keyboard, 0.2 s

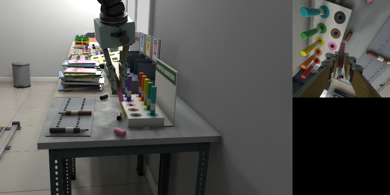R -94 249 1084, 4 93 36, -92 17 -35, 16. Base. Camera 388, 1 27 96, 100 -4 0

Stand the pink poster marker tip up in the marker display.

> d14 f3 w6 i6 e5 j4 x16
